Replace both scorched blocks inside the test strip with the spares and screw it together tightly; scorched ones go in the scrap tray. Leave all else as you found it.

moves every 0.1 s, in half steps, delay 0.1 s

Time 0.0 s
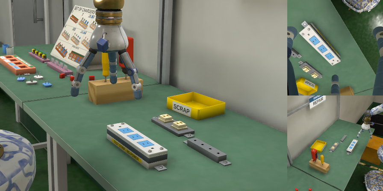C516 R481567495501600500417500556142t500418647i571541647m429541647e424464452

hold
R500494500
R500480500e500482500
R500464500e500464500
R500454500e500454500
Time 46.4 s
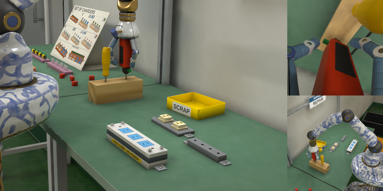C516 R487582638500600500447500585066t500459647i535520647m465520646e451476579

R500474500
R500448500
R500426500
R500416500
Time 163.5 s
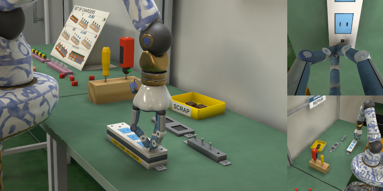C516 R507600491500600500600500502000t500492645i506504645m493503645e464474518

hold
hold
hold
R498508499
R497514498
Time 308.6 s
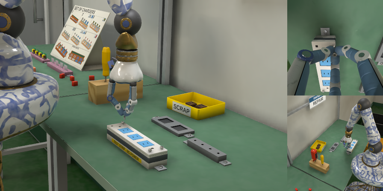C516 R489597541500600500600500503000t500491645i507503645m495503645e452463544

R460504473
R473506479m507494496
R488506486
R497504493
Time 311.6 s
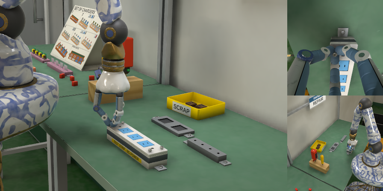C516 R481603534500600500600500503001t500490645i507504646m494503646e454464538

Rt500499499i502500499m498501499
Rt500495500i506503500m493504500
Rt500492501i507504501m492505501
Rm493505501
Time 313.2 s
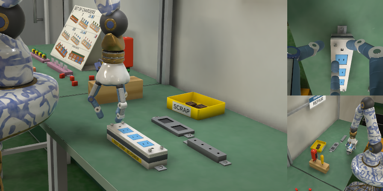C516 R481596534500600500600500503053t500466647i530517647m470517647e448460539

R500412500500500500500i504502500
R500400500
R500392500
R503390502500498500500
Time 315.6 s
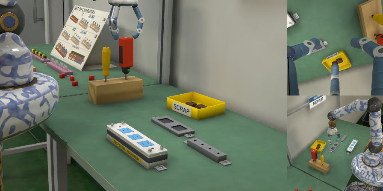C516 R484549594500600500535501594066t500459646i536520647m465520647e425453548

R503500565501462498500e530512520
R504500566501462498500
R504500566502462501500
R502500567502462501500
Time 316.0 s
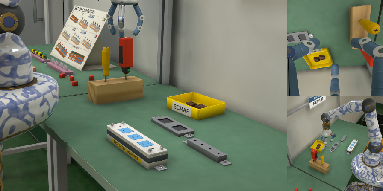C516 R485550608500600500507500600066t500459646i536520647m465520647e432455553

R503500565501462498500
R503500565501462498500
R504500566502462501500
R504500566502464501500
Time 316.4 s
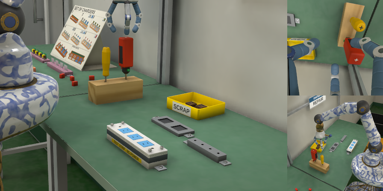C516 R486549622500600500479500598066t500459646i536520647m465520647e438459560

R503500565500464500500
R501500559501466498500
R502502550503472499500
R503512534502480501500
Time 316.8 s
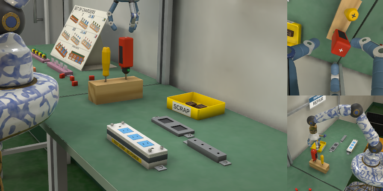C516 R486550635500600500455500589066t500459646i536520647m465520647e444465568

R502524520500488500500
R500518507
R500506500
hold
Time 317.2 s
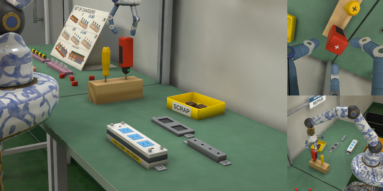C516 R487553639500600500448500586066t500459646i536520647m465520647e446468572

hold
R500526500
R500554500500498500500
R502574501
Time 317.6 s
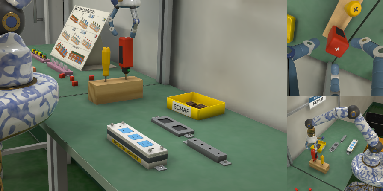C516 R487557639500600500448500586066t500459646i536520647m465520647e447469572

R500582500
R500580500
R500574500
R500560500
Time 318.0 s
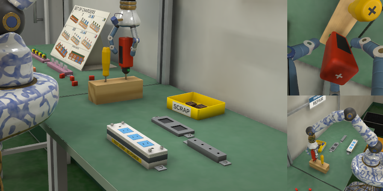C516 R487573639500600499448500585066t500459646i536520647m465520647e450473576

R498544499
R498522499
hold
hold
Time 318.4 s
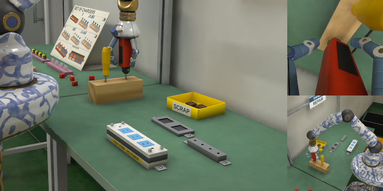C516 R487581639500600500448500585066t500459646i536520647m465520647e453477578

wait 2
Rt500502500i497499500m503499500
Rt500508500i492496500m508496500
Rt500512500i489494500m511494500
Rt500512500i489494500m511494500
Rt500502500i496498499m504498499
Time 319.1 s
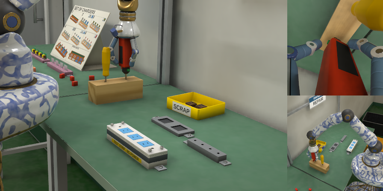C516 R487581639500600500448500585052t500466646i530517647m471517647e453477578

Rt500509496i485491493m515492493
Rt500519490i471484483m529484483
Rt500528485i462479474m538480474
R500494500i463481475
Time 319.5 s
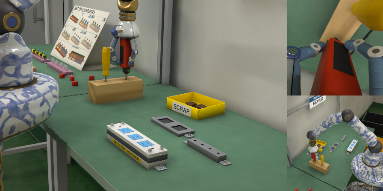C516 R487582639500600500448500585041t500473645i526513646m474513646e453477578

R500478500t500525487
R500460500
R501448498
R501440498i463482475
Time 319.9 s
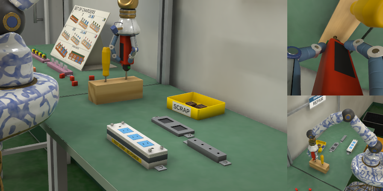C516 R487578639500600500448500585039t500474644i526513645m474512645e452475577

R499432497
R500428488
R499448452
R495476415500500500500
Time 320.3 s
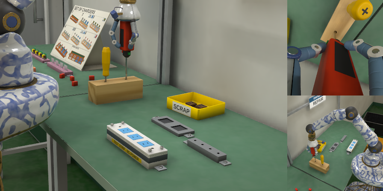C516 R487564638500600500448500585039t500474644i526513645m474512645e448470573

R494492395
R494498391
R493500388m538483475
R493500388
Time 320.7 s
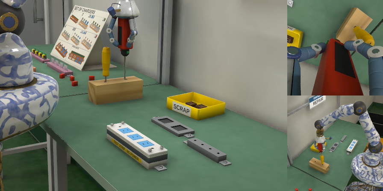C516 R486562618501600501448500585039t500474644i526513645m474512645e442461560

R493500388
R495500389
R496500387
R495500389t500524488i462483475
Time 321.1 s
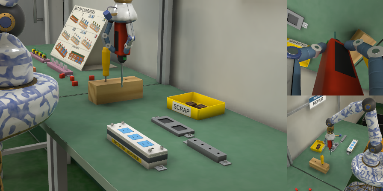C516 R484562595501600501448500585039t500475644i526513645m475513645e433455549

R494500391
R494498391499500502500
R494498391
R494500391
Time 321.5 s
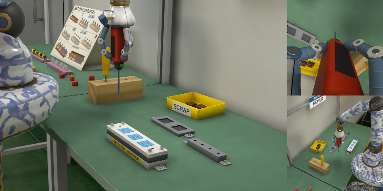C516 R483563571500600501448500585039t500475644i526513645m474513645e424452542

R494500391
R497500393
R498500403
R496502418
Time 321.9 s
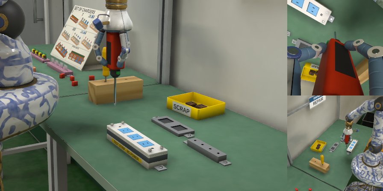C516 R482563548500600501448499585039t500475644i525513645m474513645e418451537

R498510442
R499518467500500500500
R501514487
Rt500523488i462483475m539484474
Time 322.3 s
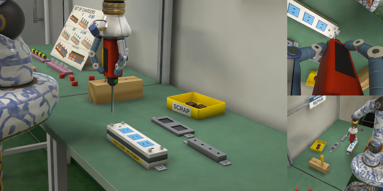C516 R481566535500600501448499585039t500475644i525513645m474513645e419451536

hold
R500496500
R500498500
R500506500
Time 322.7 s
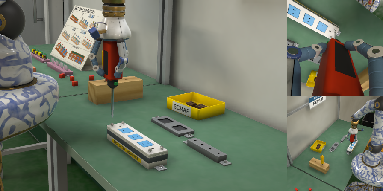C516 R481567534500600501448500585039t500475644i526513645m475513645e420451536

R499516502
R499518502
R499514502
R499508502
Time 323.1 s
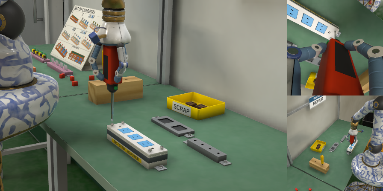C516 R481570534500600500448500585039t500475644i526513645m475513645e422451536

R500504500
R500504500t500522489i461484474
R500504500
R500508500
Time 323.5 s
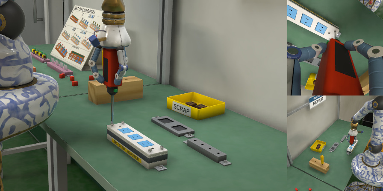C516 R481572534500600500448500585039t500475644i525513645m475513645e424451536

R500510500
hold
hold
R500510500
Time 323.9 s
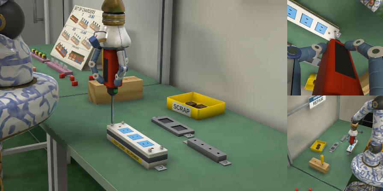C516 R481572534500600501448500585039t500475644i525514645m475513645e424451536

hold
hold
hold
hold
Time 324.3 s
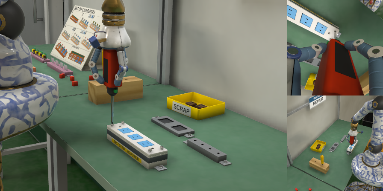C516 R481572534500600501448499585039t500475644i525514645m475513645e424452536

hold
hold
R500510500
Rt500521490i460484474m540484473
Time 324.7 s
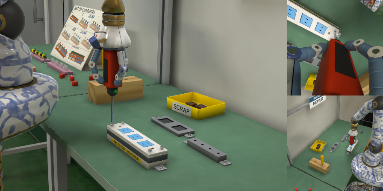C516 R481573534500600501448499585039t500475644i525514645m475513645e425452536

hold
hold
hold
hold
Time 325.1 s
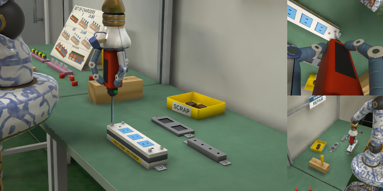C516 R481573534500600501448499585039t500475644i526514645m475513645e425452536

hold
hold
R497508501
hold
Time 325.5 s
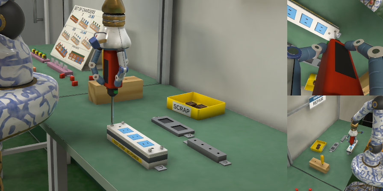C516 R481573534500600501448499585039t500475644i525514645m475513645e425452535

R500508500
hold
R500508500
Rt500520491
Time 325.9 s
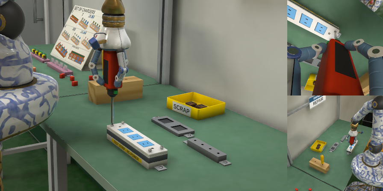C516 R481573534500600501447500585039t500475644i526513645m475513645e425452536

hold
hold
Ri460486475
hold
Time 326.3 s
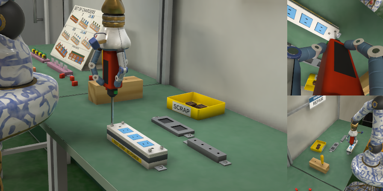C516 R481573534500600501447500585039t500475644i527512645m476515645e425452536

Ri458488474m538480473
hold
Rt500519491i455491474m535477473
hold
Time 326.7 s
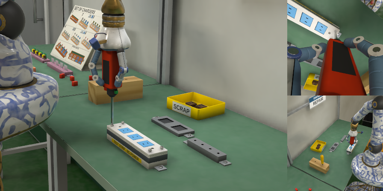C516 R481573535501600501446500584039t500475644i530509645m480518644e425452536

Ri454493474m534476474
Rm533475473
Ri453494473
hold
Rt501519492i453495473m533474473
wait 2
R498502499499502502500t501518492i452496473m533473473
R498498499499498502500
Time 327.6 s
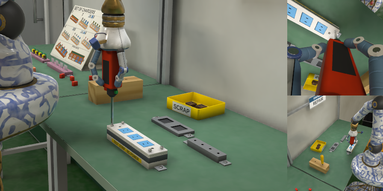C516 R481573535501600500445500584039t500475644i529510645m479517644e425452536

R498494499500496500500
R500492500500496500500t501519491i452496472m533473472
R500492500500492500500
R500492500500488500500
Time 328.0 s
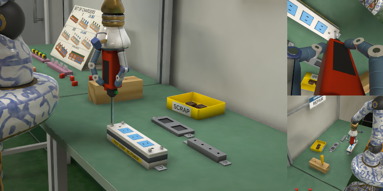C516 R481573535500600500440500580039t500475644i528512645m477515645e424452536

R500492500500484500500
R500492500500482500500
R502490501502486501500t501519491i454492470
R502486501502492501500
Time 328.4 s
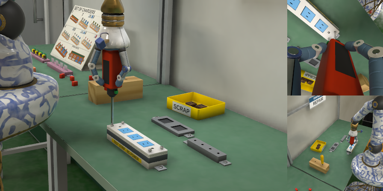C516 R481573534500600500429500571039t500475644i524515645m473511645e424452536

R502478501500498500500t501519492i456490471m539479472
R502472501t500524487i466478476m539483475
R503468502500506500500
R507480504500510500500i471475477m543487474
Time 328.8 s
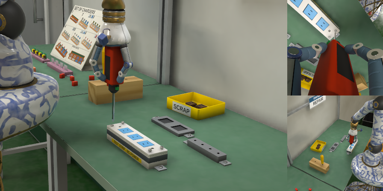C516 R481569535501600500427501569039t500475644i520516645m470508645e422451536

R515492509500518500500
R519496514502524501500i468480477m541485475
R521498515502524501500
R524500515500524500500
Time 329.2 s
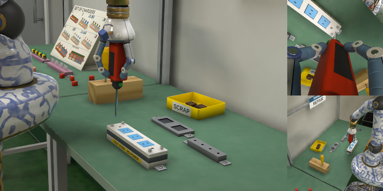C516 R485568537500600501437500578039t500474644i522514645m471509645e423451536

R519502511500520500500
R512504507500514500500
R505504503
R502500501
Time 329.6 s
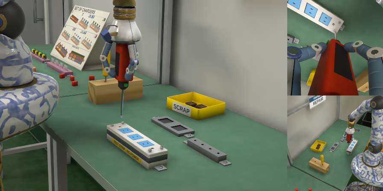C516 R488569539500600500448500585039t500474644i522514645m471509645e427452536

Ri467481477m540484475
hold
R500498500
R503504499
R505510496
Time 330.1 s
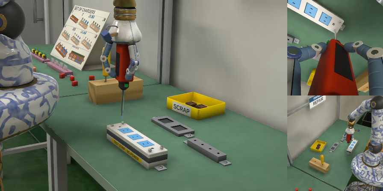C516 R488569539500600500448500585039t500474644i522515645m471509645e428452536

R504508498
R501504498i466482477
R500504500
R500506500
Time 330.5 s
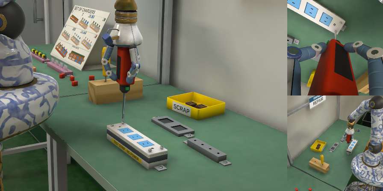C516 R489571539500600500448500585039t500474644i522515645m471509645e430453536

R500508500
R500508500
R500510500
hold
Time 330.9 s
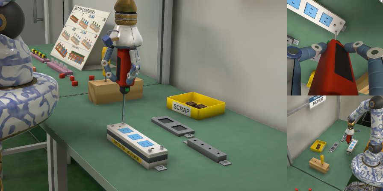C516 R489572538500600500448500585039t500475644i522515645m471509645e431453536

hold
hold
hold
hold
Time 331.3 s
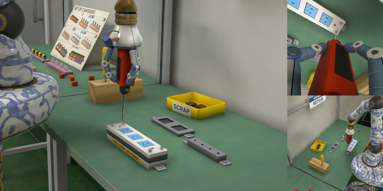C516 R489572538500600500448500585039t500475644i522515645m471509645e431453536

R499510502
hold
hold
hold
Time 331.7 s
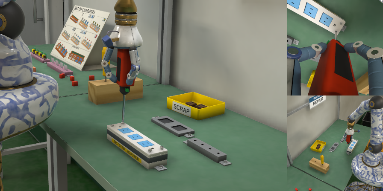C516 R489572539500600500448500585039t500475644i522515645m471509645e431453536

hold
R500510500
hold
hold
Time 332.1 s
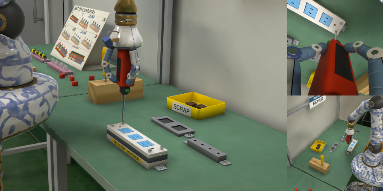C516 R489573538500600500448500585039t500475644i522515645m471509645e431453537

hold
Ri466483477
hold
hold
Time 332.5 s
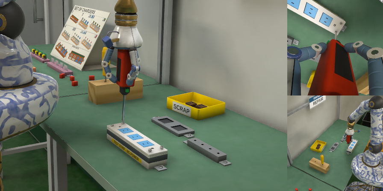C516 R489573538500600500448500585039t500475644i522515645m471509645e431453536

hold
hold
hold
R500510500
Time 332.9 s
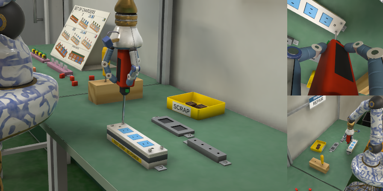C516 R489573538500600500448500585039t500475644i522515645m471509645e431453536

hold
R499508502
hold
hold
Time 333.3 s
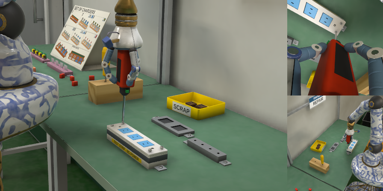C516 R489573538500600500447500585039t500475644i522515645m471509645e431453536

hold
hold
Ri462486476m537480475
Rt500523488i459489476m534477475
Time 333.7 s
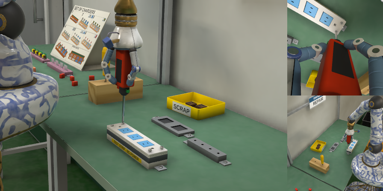C516 R489573539500600501446499584039t500475644i527511645m477514645e431453536

Ri457491475m532475475
hold
R498506499i457492475m532474475
hold
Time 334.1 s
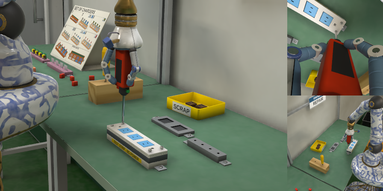C516 R489573539500600501446499584039t500475644i527511645m476514645e431453536

Ri456493475m532473475
R500504500497504501500
R500498500497500501500t501523488i455494474m531472474
R500494500497496501500
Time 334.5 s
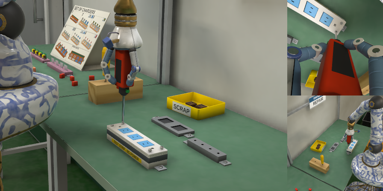C516 R489573538500600501445500584039t500475644i527512645m476513645e431453536

R500492500498494499500
R500492500500492500500t501523488i455494474m532472474
R500490500500486500500
R502490501500484500500
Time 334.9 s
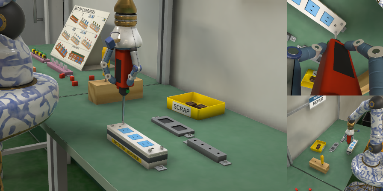C516 R489573538500600500438500578039t500475644i525514645m474511645e431453536

R502488501498488499500
R502482501498494499500
R502474501
R506468494t500524487i468478476m540486475
